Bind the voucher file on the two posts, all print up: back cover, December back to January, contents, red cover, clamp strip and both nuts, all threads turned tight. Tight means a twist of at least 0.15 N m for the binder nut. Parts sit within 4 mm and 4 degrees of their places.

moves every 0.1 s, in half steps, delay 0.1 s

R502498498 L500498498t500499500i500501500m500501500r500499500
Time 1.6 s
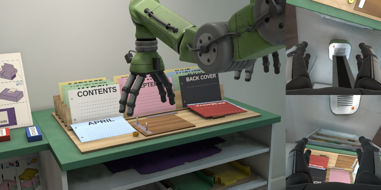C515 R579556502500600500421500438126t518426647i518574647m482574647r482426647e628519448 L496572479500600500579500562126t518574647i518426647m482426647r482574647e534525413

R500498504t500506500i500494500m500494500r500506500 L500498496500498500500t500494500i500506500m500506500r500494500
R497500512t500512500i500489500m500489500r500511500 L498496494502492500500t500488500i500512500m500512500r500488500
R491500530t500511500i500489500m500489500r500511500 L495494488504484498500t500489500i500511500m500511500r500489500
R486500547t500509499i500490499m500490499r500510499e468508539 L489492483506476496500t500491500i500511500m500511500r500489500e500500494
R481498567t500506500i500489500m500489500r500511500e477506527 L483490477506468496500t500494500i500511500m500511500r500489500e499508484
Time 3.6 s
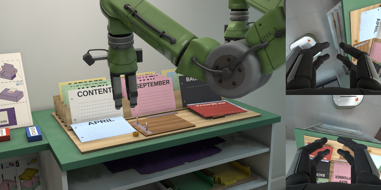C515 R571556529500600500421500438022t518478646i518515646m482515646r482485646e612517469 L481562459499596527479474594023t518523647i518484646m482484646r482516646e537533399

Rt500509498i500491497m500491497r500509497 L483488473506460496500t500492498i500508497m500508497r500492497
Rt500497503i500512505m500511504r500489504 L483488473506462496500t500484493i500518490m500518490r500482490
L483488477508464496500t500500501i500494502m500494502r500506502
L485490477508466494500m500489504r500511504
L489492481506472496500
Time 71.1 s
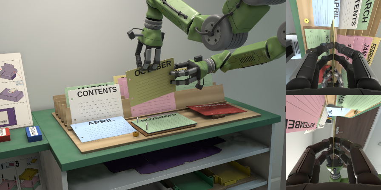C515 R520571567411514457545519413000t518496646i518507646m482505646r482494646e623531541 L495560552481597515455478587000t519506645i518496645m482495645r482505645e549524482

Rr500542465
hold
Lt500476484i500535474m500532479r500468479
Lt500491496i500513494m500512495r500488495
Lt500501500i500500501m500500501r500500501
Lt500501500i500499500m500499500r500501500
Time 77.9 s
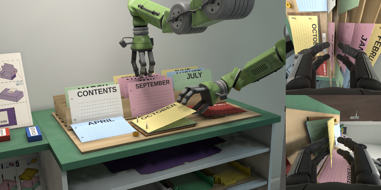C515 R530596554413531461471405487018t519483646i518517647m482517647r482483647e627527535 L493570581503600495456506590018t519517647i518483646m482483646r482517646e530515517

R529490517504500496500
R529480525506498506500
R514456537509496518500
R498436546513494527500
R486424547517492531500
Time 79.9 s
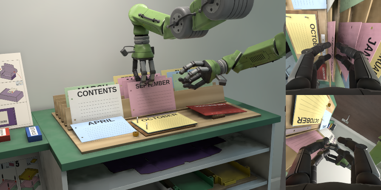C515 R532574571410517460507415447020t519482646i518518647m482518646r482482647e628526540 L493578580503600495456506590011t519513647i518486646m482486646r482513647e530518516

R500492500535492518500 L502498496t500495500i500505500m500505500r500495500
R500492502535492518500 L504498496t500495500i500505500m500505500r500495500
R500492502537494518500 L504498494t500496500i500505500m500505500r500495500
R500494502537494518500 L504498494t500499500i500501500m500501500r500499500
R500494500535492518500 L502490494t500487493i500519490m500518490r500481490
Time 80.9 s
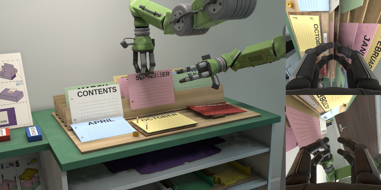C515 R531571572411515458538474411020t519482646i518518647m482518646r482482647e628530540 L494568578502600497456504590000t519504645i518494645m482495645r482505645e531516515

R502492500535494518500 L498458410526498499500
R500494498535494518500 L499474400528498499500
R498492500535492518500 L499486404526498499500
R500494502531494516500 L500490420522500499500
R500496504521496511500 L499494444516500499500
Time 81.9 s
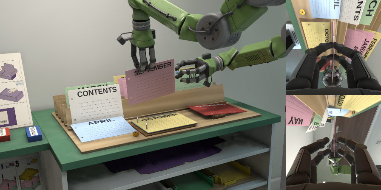C515 R528570571411514457545519413018t519484646i518517647m482517646r482483647e626530541 L493559551502597526455478586000t519504645i518494645m482495645r482505645e545523484

R457506476t500505500i500494500m500495500r500505500
R471502485t500505500i500494500m500495500r500505500
R486502491500500500500t500505500i500494500m500495500r500505500
Rt500505500i500494500m500495500r500505500
Rt500505500i500495500m500495500r500506500
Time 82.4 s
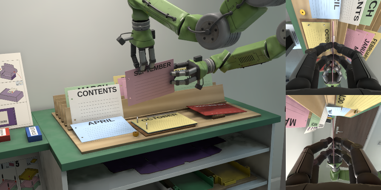C515 R520571567411514457545518413001t519492646i518508647m482510647r482491647e622530542 L493559551502597526455478586000t519504645i518494645m482495645r482505645e545523484

Rt499500500i500499500m500495500
Rt500512494i500480490m500483491r500518491
R502498498t500524485i500464475m500467477r500533476
Rt500532476i500456461m500457463r500543462 Lt500484491i500525486m500523487r500476486
Rt500531477i500457463m500458465r500542464 Lt501500500i500501500m500501500r500499500
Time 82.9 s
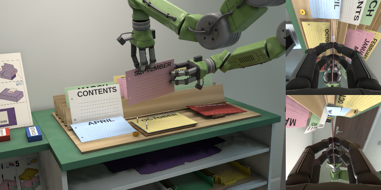C515 R520571567411514457545519413000t518494646i518505646m482506646r482495646e622530542 L494559551502597526455478586000t519504645i518494645m482495645r482505645e545523484

Rm500459466r500541465 Lt500501500i500499500m500499500r500501500
Rt500530479 Lt500501500i500499500m500499500r500501500
Lt500501499i500499499m500499499r500501499
Lt500502499i500498499m500498499r500502499
Lt500507500i500493500m500493500r500507500
Lt500507501m500493501
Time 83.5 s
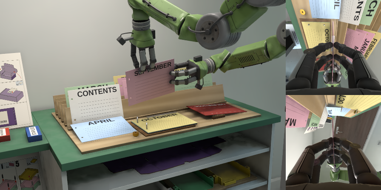C515 R520571567411514457545519413000t518495645i518505646m482506646r482496646e622530542 L493559551502597526455478586001t519507646i518491646m482491645r482508646e545523484

Li500496501m500495501
hold
L502492496t499503500i500498500m500497500r500503500
L502482492i500498500
R502498498492502496500 L500470490504498500500
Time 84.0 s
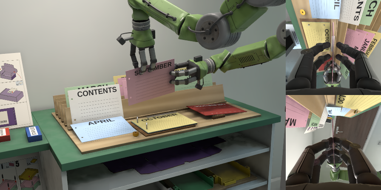C515 R520571567411514457545519413000t518495645i518505646m482506646r482496646e622530542 L493559551502597526455478586014t519515647i518485646m482485646r482515646e545523484

R502498498477504489500 L500466490512498505500t500501500
R502500498453506478500 L500468494514498507500
R502500498426510464500 L502480496512498507500
R502498500408514456500 L500490498508498502500
R502498500400516451500
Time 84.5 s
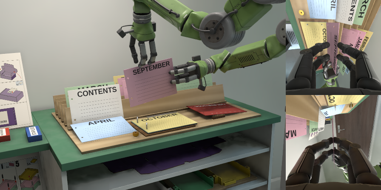C515 R520571567411514456542484410000t518495645i518505646m482506646r482496646e622529542 L493552549498594533455469584018t518517646i518483646m482483646r482517646e548522482

R502500498404516453500 L502500500502500500500
R500500498412514458500e492478510
R504502496431510469500
R510508492459506480500
R523524485475504487500
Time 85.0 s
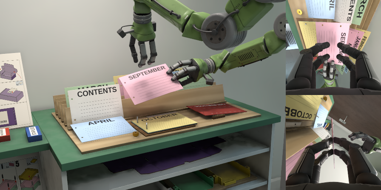C515 R520571567411514457512415449000t518495645i518505646m482506646r482496646e620524544 L493552550498594535454468583018t518517646i518483646m482483646r482517646e549523481

R531536481475504489500
R537544478471504487500 L502498498
R539548476469504484500
R539548474469504484500e517520487
R537548474469506486500e517520487
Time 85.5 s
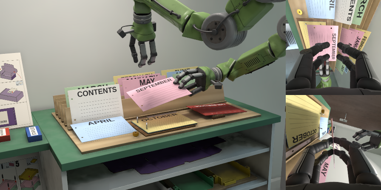C515 R527581563411514457498404473000t518495645i518505646m482506646r482496646e623526542 L493552550498594535454468583018t518517646i518483646m482483646r482517646e549523481

R533542478475504487500e512514491
R525530483480502491500
R516518491488502493500
R508506494494502498500
hold
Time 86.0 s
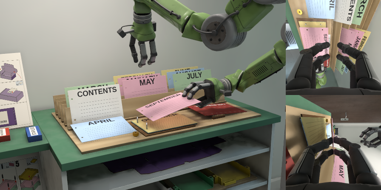C515 R535590558411514457488401493000t518495645i518505646m482506646r482496646e626530540 L493552550498594535454468583018t518517646i518483646m482483646r482517646e548523481

hold
hold
R490498494502498498500
R481498487502498494500
R477498483504500492500
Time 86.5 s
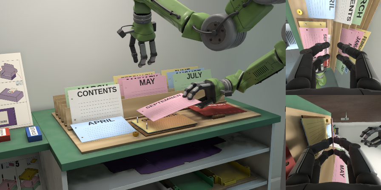C515 R534590557411514457487401494000t518495645i518505646m482506646r482496646e626529540 L493552550498594535454468583018t518517646i518483646m482483646r482517646e548523481

R479498483504500494500
R488506489502500496500
R496512496
R502514500
R502510500
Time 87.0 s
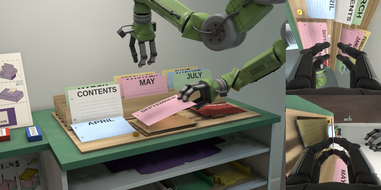C515 R530591555412519457483402492000t518495645i518505646m482506646r482496646e624529539 L493552549498594535454468583018t518517646i518483646m482483646r482517646e548523481

R502508502
R502508500
R502508498
R502506498
Re500506500
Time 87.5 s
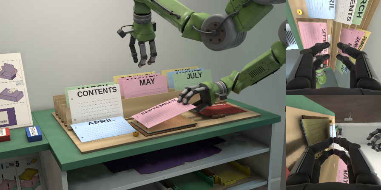C515 R530594555412519457483402492000t518495645i518505646m482506646r482496646e623529540 L493552550498594535454468583018t518517646i518483646m482483646r482517646e548523481

hold
hold
hold
Rt501523485i499465475m499466476r499533476 L508502510498500500500
R502500500t500508496i500486494m500487494r500513494 L515506527496500500500
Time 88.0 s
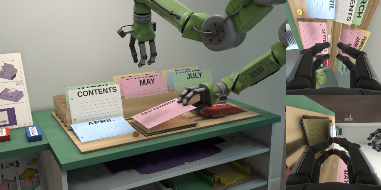C515 R530595555412519457483402492000t518495645i518505646m482506646r482496646e623530540 L493552550498594535454468583018t518517646i518483646m482483646r482517646e548523481

R502502500t500499500i500500501m500500501r500500501 L527510553494500498500
Rt500499500i500501500m500501500r500499500 L538516576492500498500
R500502498t500499499i500502499m500501499r500499499 L548520592492502496500
Rt500499499i500502499m500501499r500499499 L553522601490502496500
R502500498502500496500t500495499i500507499m500505499r500494499 L555522605490500496500
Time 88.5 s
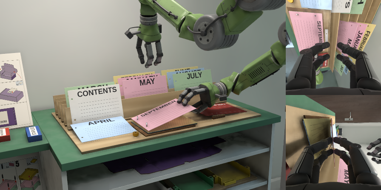C515 R530595555412519457482402492000t518492646i518507647m482508646r482493647e623530540 L500556564500596529454474585018t518517646i518483646m482483646r482517646e544524489

R504500500504500490500t500491501i500510500m500510500r500489500 L555522605490500496500
R504500498507498482500t500493501i500508500m500508500r500491500 L555522603490500496500
R506500500511500479500m500505501r500495501 L553520603490500496500
R514498505511500481500 L553522605490500496500
R522496509507500486500 L553522605492500496500
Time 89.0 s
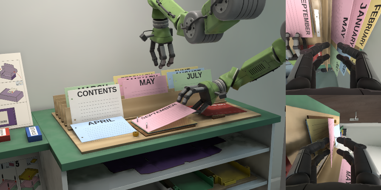C515 R530596555415531458472405487017t518484646i518516646m482517646r482483646e625528538 L513562591504598519453485587018t518517646i518483646m482483646r482517646e539521510

R529490517504498496500 L553522605492500496500
R531480524506498506500 L551522603492500494500
R514456535509496518500 L549520598492500494500
R496434540513494527500 L544518588492500496500
R486422543515492531500 L533512564496500498500e505434572
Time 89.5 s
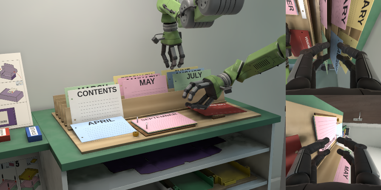C515 R536592561415534459472406480018t518483646i518517646m482517647r482483647e628526537 L526568618508599509453496588018t518517646i518483646m482483646r482517646e538510537

R486428537515492531500 L520506539498500498500
R489444527513494525500 L509502514
R493466514507496514500 L502498502
R496482506504498506500
hold
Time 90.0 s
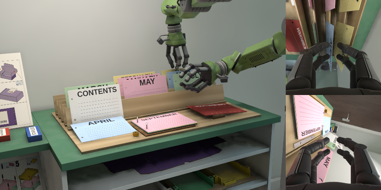C515 R533576570412519457494405469018t518483646i518517646m482517647r482483647e627525541 L532571628510599506453500589018t518517646i518483646m482483646r482517646e539500548

hold
hold
hold
hold
L498498496
hold
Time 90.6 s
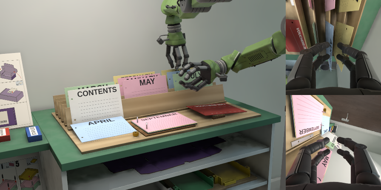C515 R533575570412519457495405469018t518483646i518517646m482517647r482483647e626525542 L531570628510599506453499588018t518517646i518483646m482483646r482517646e539500548

hold
hold
R500498498502500502500t500499501i500501501m500501500r500499500 L500506496
R500498498504500502500 L502516494
R500498498510498504500t500499500i500501500 L502528492
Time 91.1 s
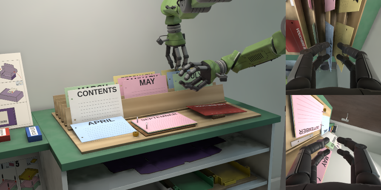C515 R532575570412519457495405468018t518483646i518517646m482517647r482483647e626525542 L531571628510599506453499588018t518517646i518483646m482483646r482517646e539500548

R500496498514498507500 L504534490t500498500i500502500m500501500r500499500
R500496498519496511500 L504530492t500495500i500505500m500504500r500496500
R500496496521496511500 L504522492
R500496498523496513500 Lt500495500i500505500m500504500r500496500
R500494498525496513500 Lt500495500i500505500m500504500r500496500
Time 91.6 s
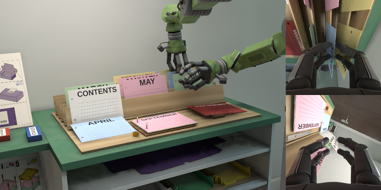C515 R532575570411518457504411454020t518482646i518518646m482518647r482482647e627526541 L532579626510599506453499588009t518512646i518487646m482486646r482514646e539503547

R500494498525496513500 L500498494t500495500i500505500m500504500r500496500
R500494496525494513500 L502500492t500495500i500505500m500504500r500496500
R500494498525494513500 L502498492t500496500i500505500m500504500r500496500
R500494498525496513500 L502496492t500501500i500500499m500504501r500496501
R502494498525496513500 L502486494i500500499m500504500r500496500
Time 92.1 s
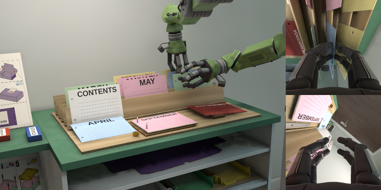C515 R532574570411517457516425436020t518482646i518518646m482518647r482482647e627527540 L532579626510599506453499588000t518507647i518492647m482491646r482508646e540504546

R502496496525496513500 L502472494t500498499i500503499m500501500r500499500
R500494498525496513500 L502446496t500485493i500521490m500518490r500482490
R500496498525496513500 L502426494t500473484i500536476m500534476r500466476
R500494498525494513500 L502406496t500467476i500544463m500543464r500457464
R500494498525494513500 L502400494t500468477i500543464m500541466r500459466
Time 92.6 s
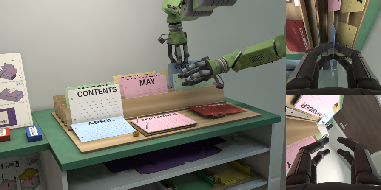C515 R532573570411516458527444422020t518482646i518518646m482518647r482482647e628528539 L533567625510599507453499588000t518505646i518494646m482494645r482505645e540503544

R500494498525496511500 L500394494m500541467
R502496498525496511500 L496392492
R502494498525496513500 L479406471502500500500
R500494498525496513500 L461428446504500500500
R498494496525496513500 L442460423504500498500
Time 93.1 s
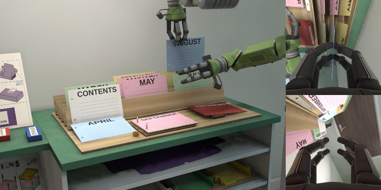C515 R533571570411515458536466413020t518482646i518518646m482518647r482482647e628529539 L530542621510599508453497588000t518504645i518494645m482495645r482505645e540495543

R498496496525494513500 L432484411506500498500
R500496496525494513500 L428500406506500498500
R500494498525496513500 L428502406506502498500
R500494498525496513500 L428500408506502498500
R502496498525496513500 L430500409506500500500
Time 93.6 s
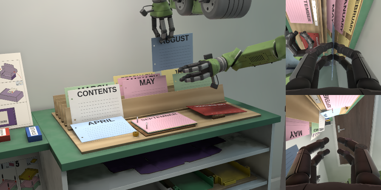C515 R532570570411515457542488410020t518482646i518518646m482518647r482482647e629530539 L515538602511598515453492588000t518504645i518494645m482495645r482505645e534501524

R502496498525496513500 L430502409506500500500
R502494498523496511500 L428502406506500500500
R500494500520496509500 L428502406506502498500
R500496500516496509500 L432502407506502498500i500544463m500540468r500460467
R502498498512498507500e498500506 L441514405506500498500e497520448
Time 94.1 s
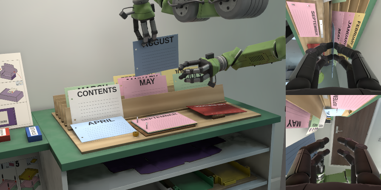C515 R532569570411514457545513412020t518482646i518518646m482518647r482482647e629531538 L495538577512597522454486588000t518504645i518494645m482495645r482505645e532506507

R502498498508500504500 L454530406506500500500e507530442
L482554411506500500500
L506570418506500500500
L519574429506500498500
L523568439506502498500
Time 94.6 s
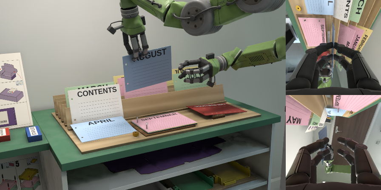C515 R532569570411514457545519413020t518482646i518518646m482518647r482482647e629531538 L489550555512595529454480586000t518505645i518495645m482495645r482505645e536514492

R492500496 L516550457
R479502489t500502500i500498500m500497500r500503500 L511532473502500500500
R463506480t500504500i500495500m500495500r500506500 L505514486
R453508476t500504500m500495500
R457506478t500504500i500495500m500495500r500506500 L500500498
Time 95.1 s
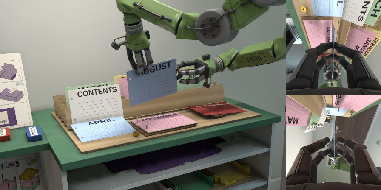C515 R527570567411514457545519413015t518485646i518515647m482515647r482485647e627531539 L492560547513594531454478586000t518505645i518495645m482495645r482505645e544520484

R471502483t500504500i500495500m500495500r500506500
R486502489t500504500i500495500m500495500r500506500
Rt500504500i500495500m500495500r500506500 L504498498i500544462m500540469r500460468
Rt500504500i500495500m500495500r500505500
R504498500t500504500i500495500m500495500
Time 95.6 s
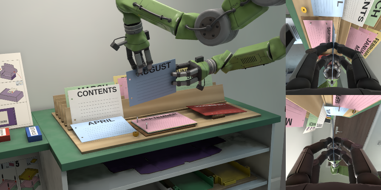C515 R521571564411514457545519413002t518491646i518508647m482509647r482493647e624531539 L492560547513594531454478586000t518505645i518495645m482495645r482505645e544520484

Rt500504500m500499499r500501499
Rt500512494i500482491m500481490r500520489
Rt500523485i500466476m500465475r500537474
R504498500t500531477i500456462m500455462r500546461 L504500498
R504498500i500457463m500456463r500544462
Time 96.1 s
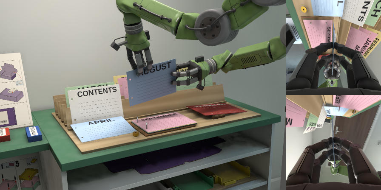C515 R521571564411514457545519413000t518495646i518505646m482506646r482496646e624531539 L492560547513594531454478586000t518505645i518495645m482495645r482505645e544520484

Rt500529479i500458464m500456464 L502498498
Rr500543463
hold
Lt500482490i500526484m500523487r500477487
Lt501500500i500501500m500501500r500499500
Lt500501500i500499500m500499500r500501500
Lt500501500i500499500m500499500r500501500
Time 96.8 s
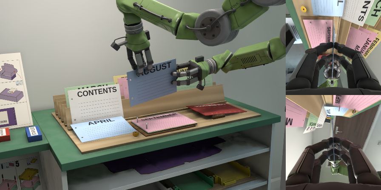C515 R521571565411514457545519413000t518495645i518505646m482506646r482496646e624531539 L492560547513594531454478586000t518506646i518493646m482493646r482506646e544520484

Lt500501499i500499499m500499499r500501499
Lt500502499i500499499m500498499r500502499
Lt500507500i500494500m500493500r500507500
Lm500493501r500507501
Li500495501m500496501
Lm500498501
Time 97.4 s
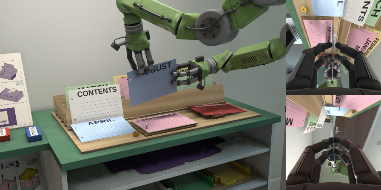C515 R521571565411514457545519413000t518495645i518505646m482506646r482496646e625531539 L492560547513594531454478586009t518513646i518488646m482487646r482513646e544520484

L502490496t500503500i500497500m500497500r500503500
L498476492i500497500m500498500
R502498498492500496500 L500466496502498506500r500502500
R502498498477502489500 L508464508505496518500
R502498500453508478500 L511470517505494522500
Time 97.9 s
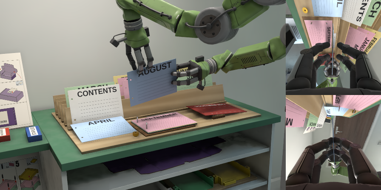C515 R521571565411514457545518413000t518495645i518505646m482506646r482496646e624531539 L491557546513594531454478586017t518517646i518484646m482484646r482516646e545519483

R502498500426512464500 L511480517505494518500
R502498498408514456500 L510488510503496512500
R502498498400516453500
R502500498404516453500
R502500498412514458500
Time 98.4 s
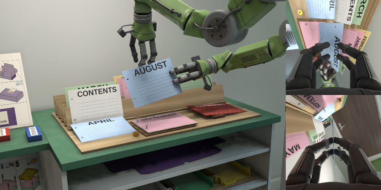C515 R521571565411514457531447421000t518495645i518505646m482506646r482496646e624528540 L493552550497594535454468583018t518517646i518483647m482484646r482517646e549521481

R504502498432510467500
R510510494459506480500
R518522491475504489500
R529536485475504489500e504502500
R533546482471504487500
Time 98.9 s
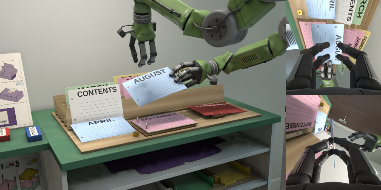C515 R523573564411514457506410458000t518495645i518505646m482506646r482496646e623527541 L493552549498594535454468583018t518517646i518483647m482484646r482517646e549521481

R535548482471504485500
R535550482469504484500
R535546482469506484500
R531542483473504487500
R525530489480504491500
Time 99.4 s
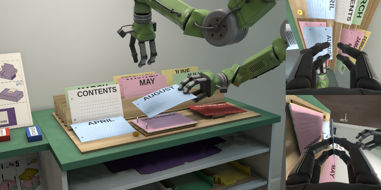C515 R531584560411514456494402481000t518495645i518505646m482506646r482496646e625528540 L493552549498594535454468583018t518517646i518483647m482484646r482517646e549520481

R514518493488502495500
hold
R502500498
hold
hold
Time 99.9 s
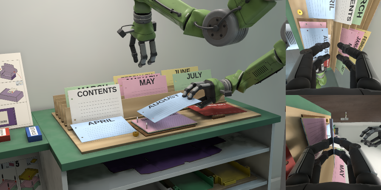C515 R535590558411514457488401494000t518495645i518505646m482506646r482496646e626529541 L493552549498594535454468583018t518517646i518483647m482484646r482517646e549520481

R496498494500500498500
R490498490t501528480i500457463r500543464
R483498485502500498500
R481498483502502498500
R483496483502502496500
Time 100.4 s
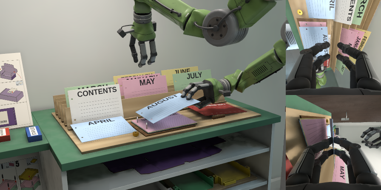C515 R533590557411515457487401493000t518495645i518505646m482506646r482496646e625529540 L493552549498594535454468583018t518517646i518483647m482484646r482517646e549520481

R487498487
R492506494
R498512498
R502512500
R502510500
